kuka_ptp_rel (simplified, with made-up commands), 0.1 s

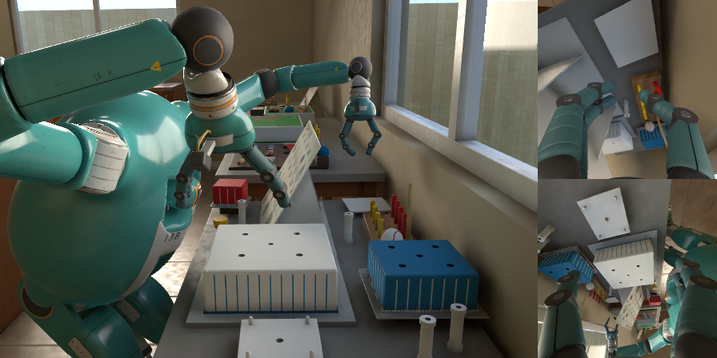R joints 103 114 -49 111 137 -93 -151, 387 -321 274, -3 42 -91, -100 -8 0, 126, tips 0 -75 146, 12 74 147, -12 74 147. L joints 96 105 -57 88 -62 91 6, 493 449 191, 6 -27 -96, 99 -9 9, 30, tips 0 24 146, 12 -23 147, -12 -23 147. Torso joints 339. Base. Camera 623 -940 474, -27 93 -26, 96 28 -2

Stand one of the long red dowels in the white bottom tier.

R: PTP_REL {A1 0.01, A2 0.04, A3 0.01, A4 0.09, A5 0.02, A6 0.04, A7 0.04}
L: PTP_REL {A1 3.20, A2 -2.00, A3 -3.34, A4 -0.03, A5 -0.54, A6 -0.10, A7 6.68}
L: GRIP(30.4)
